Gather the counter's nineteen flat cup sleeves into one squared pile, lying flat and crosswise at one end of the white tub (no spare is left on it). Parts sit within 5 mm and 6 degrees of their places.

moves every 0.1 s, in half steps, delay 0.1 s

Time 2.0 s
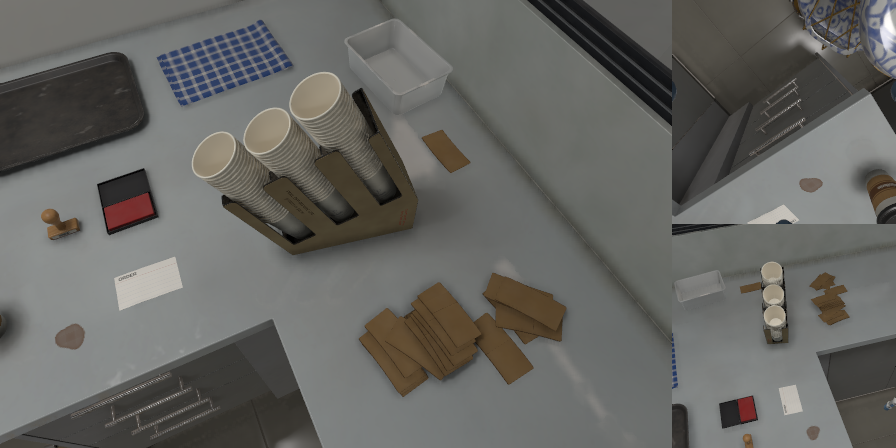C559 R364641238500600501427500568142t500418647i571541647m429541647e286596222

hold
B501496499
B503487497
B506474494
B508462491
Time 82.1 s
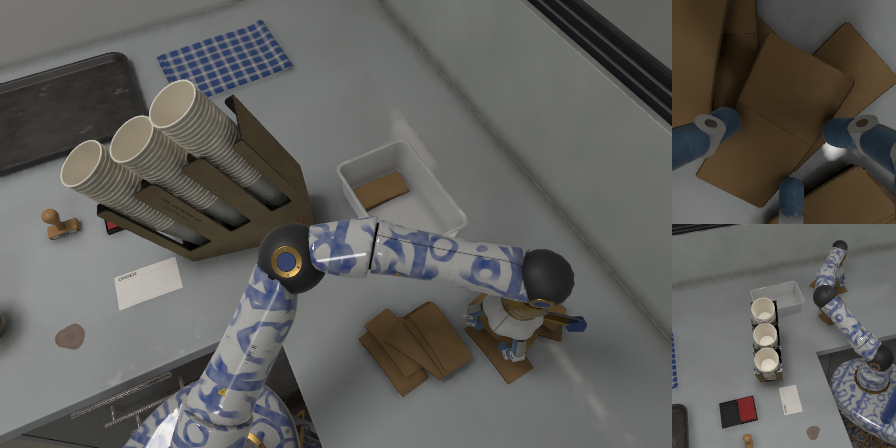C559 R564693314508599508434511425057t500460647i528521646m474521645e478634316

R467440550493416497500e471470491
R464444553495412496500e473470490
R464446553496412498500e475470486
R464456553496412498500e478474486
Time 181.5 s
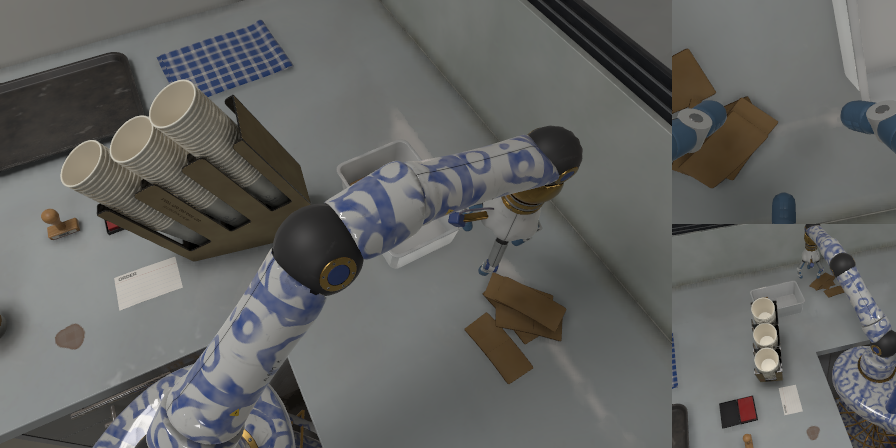C559 R565677337499600503541498591084t500450647i543525646m457525647e494606302

R545554446496524498500
R527540466496516498500
R513522484
hold
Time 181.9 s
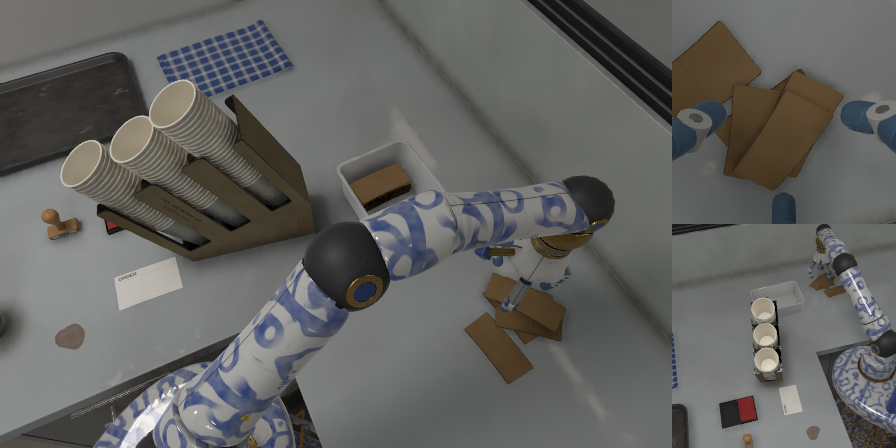C559 R574687327500600500556500583084t500450647i543525646m457525647e498611301

hold
hold
hold
R517516507498500501500t500503500i498499500m502499500
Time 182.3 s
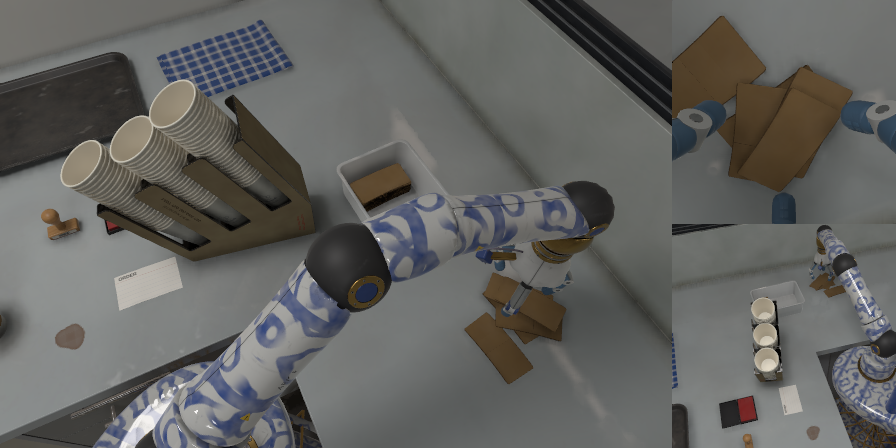C559 R574687327500600500556500583084t500450647i543525646m457525647e498611301

R534534513495502503500i496498500m504498500
R547550518492502503500t500502500i498499500m502499500
R548554520492502503500
R534550513494502502500
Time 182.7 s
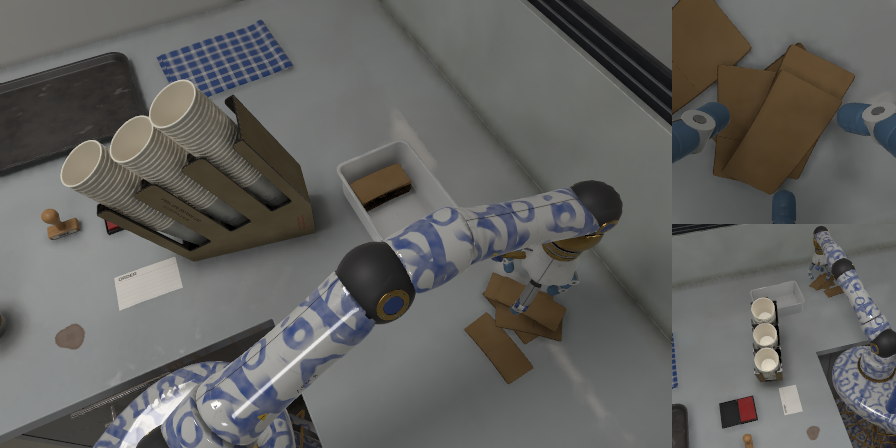C559 R582696330497600495556506582078t500452647i540523646m459524647e510629300

R518544505
R506526501
R500510500
R500502500
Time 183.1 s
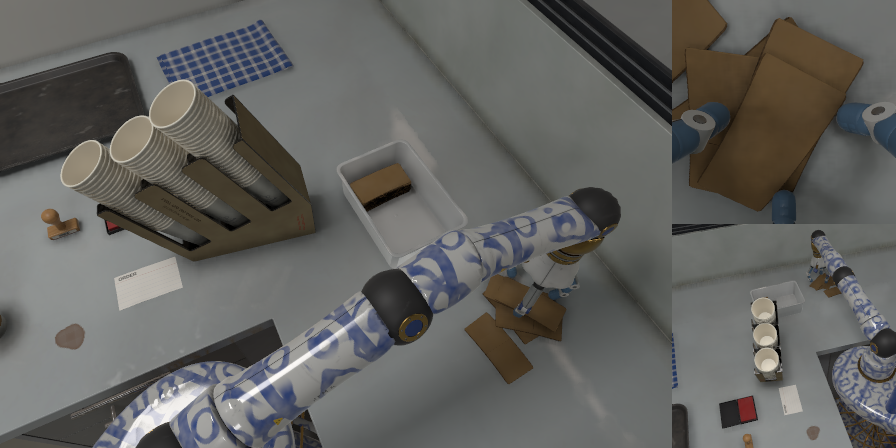C559 R584702330497600494557507582078t500452647i540523646m459524647e513637299

hold
Rt500501500i499499500m501499500
R500500500t500507500i494497500m506497500
R500502500t500512500i490494500m510494500
Rt500502500i497498500m503498500
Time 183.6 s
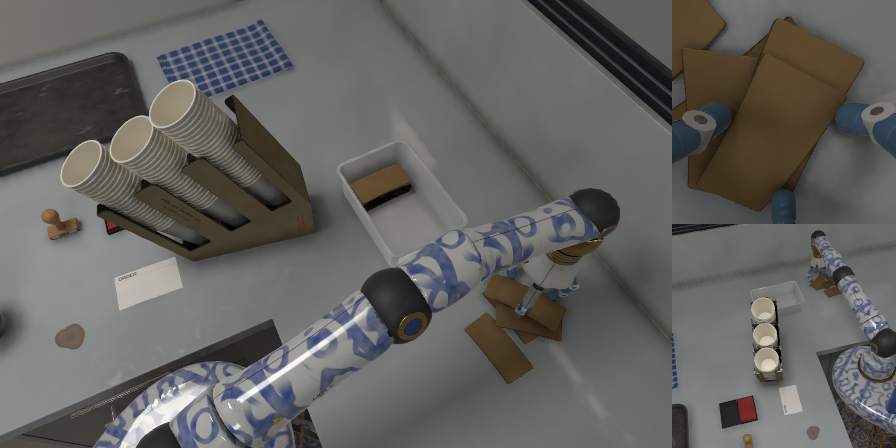C559 R584702331497600494557507582071t500457647i537522647m462522647e513637299

R500502500t500506498i492495498m508495498
Rt500511497i486492496m514492496
Rt500513497i485491496m515491496
hold
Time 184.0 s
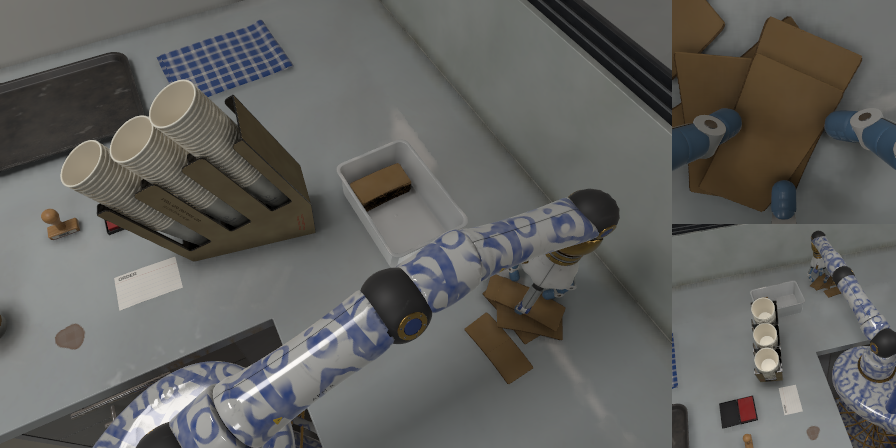C559 R584703331497600494557507582048t500466645i527517645m474515644e513637299

Rt500496502i507503503m493504503
Ri510506504
hold
Rt500497501i505503501m495503501
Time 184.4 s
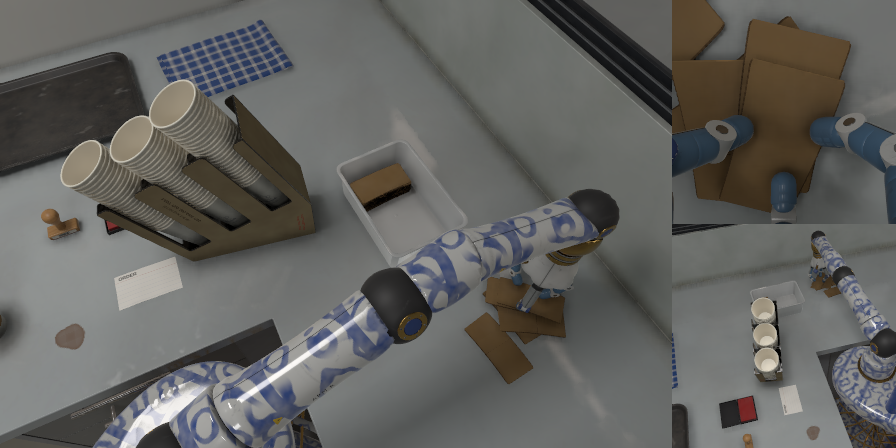C559 R584702331497600494557507582048t500467646i527516646m473516646e513637299

Ri504502501m496502501
R500500500t500498501i504502501m497502501
Rm499501500
Ri503502501
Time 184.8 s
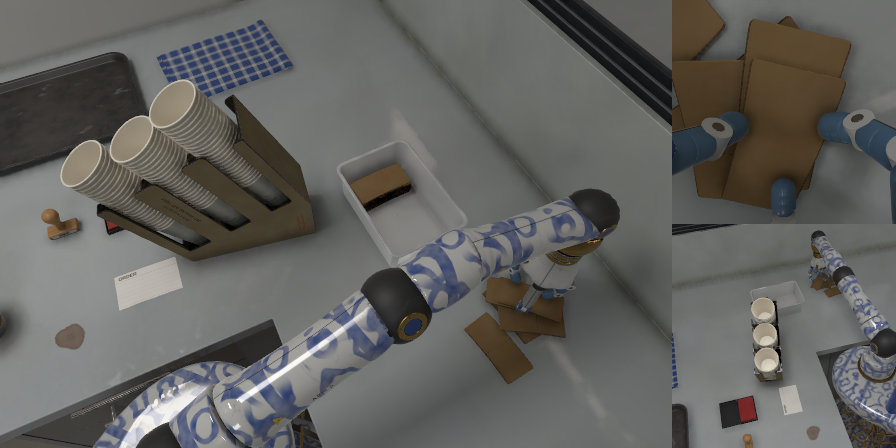C559 R584702331497600494557507582055t500465647i530517647m469518647e513637299

Rt500501500m501500500
hold
hold
hold
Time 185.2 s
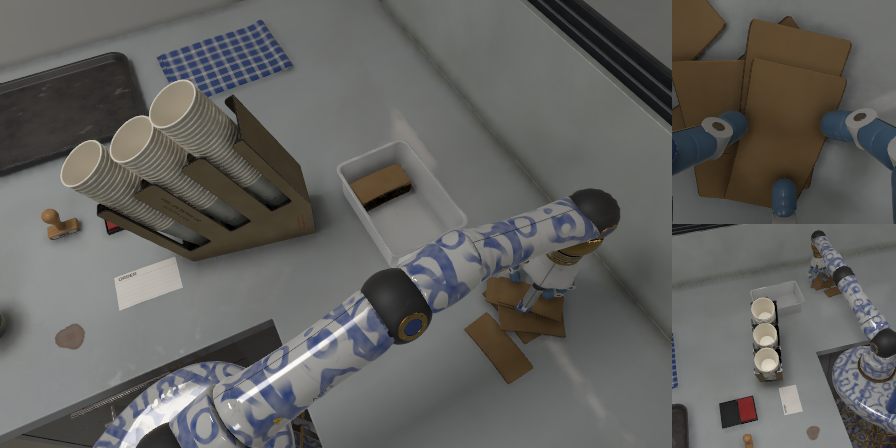C559 R584702331497600494557507582055t500465647i531518647m469518647e513637299

hold
Ri501501500
Rt500495500i505503500m496502500
Rt500490500i512507500m491505500
Rt500487500i516509500m489506500
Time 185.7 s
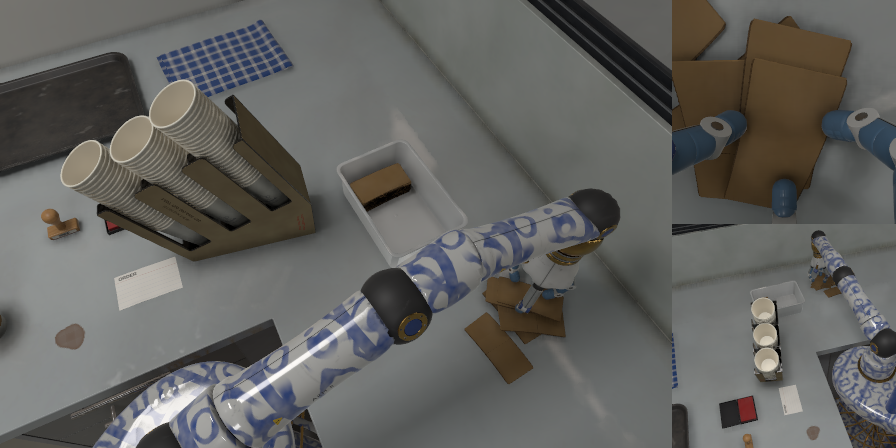C559 R584702331497600494557507582063t500460647i534520647m466520647e513637299

Ri515509500
Ri507504500
Ri498499500
Ri495497500
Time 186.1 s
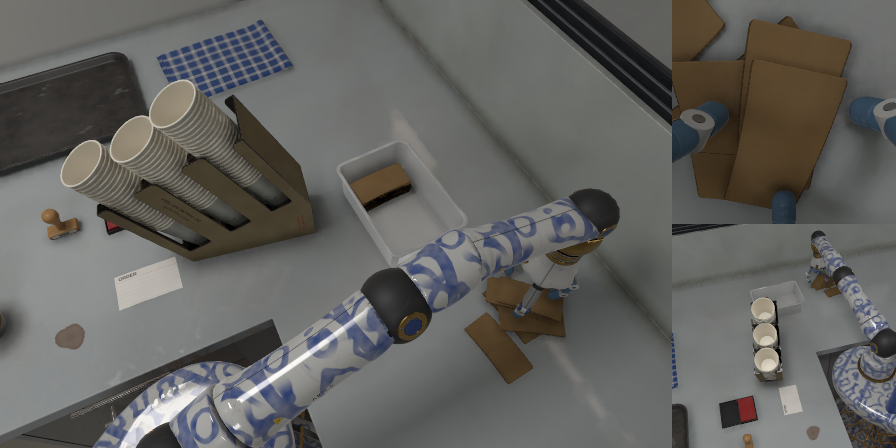C559 R584702331497600494557507582084t500451647i547527647m458524647e513637299

hold
hold
hold
R500478500502500496500t500499500i501500500m498501500
R496456501504500495500
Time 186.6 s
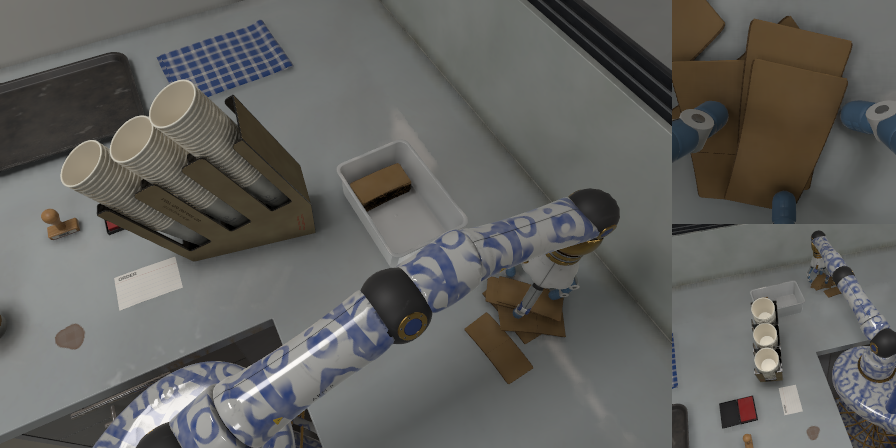C559 R584702331497600494557507582082t500451647i543525647m458524647e512635300

R472438495507500495500
R451438486508500497500
R444448483507500500500
R455466485
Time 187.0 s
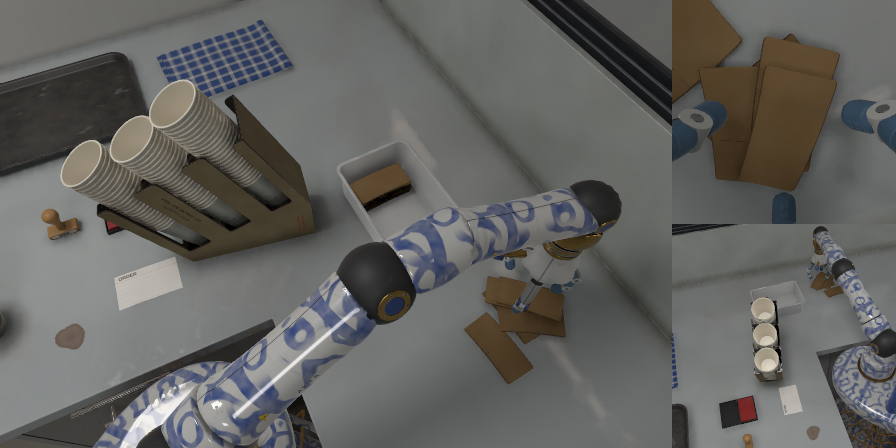C559 R578690329501600499557500582084t500450647i543525647m457525647e501614301

R477484492501500502500
R490494497
hold
hold
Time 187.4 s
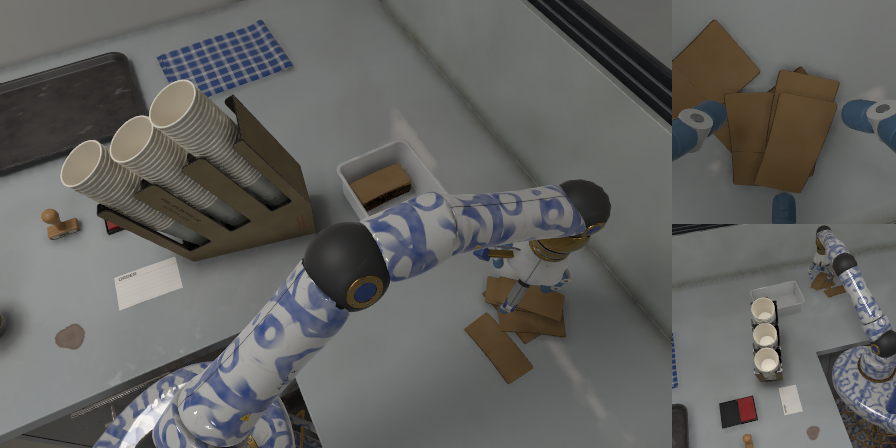C559 R573687328500600500557499582084t500450647i543525647m457525647e498610300

R519518509497490502500t500502500i498499500m502499500
R535536519494478502500t500503500i496498500m504498500
R548554527492470503500t500502500i498499500m502499500
R550558526492466503500
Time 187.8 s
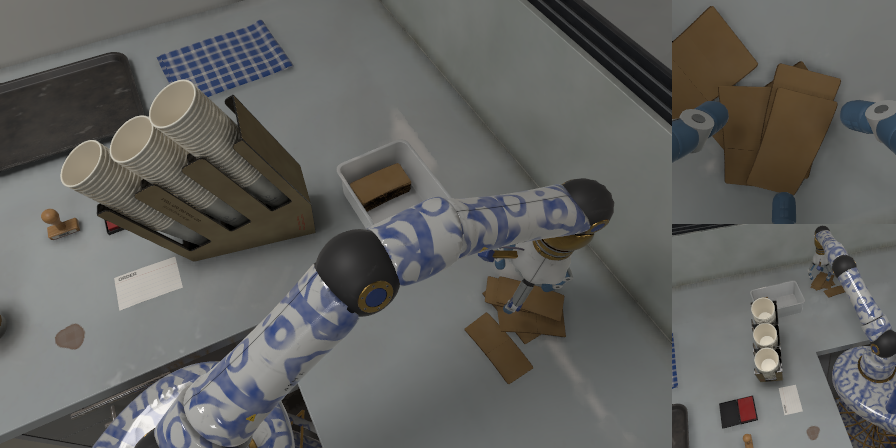C559 R578692330499600497548503587079t500452647i541523647m459524647e506622301

R536554516497476502500
R517546507500488500500
R504526502
hold
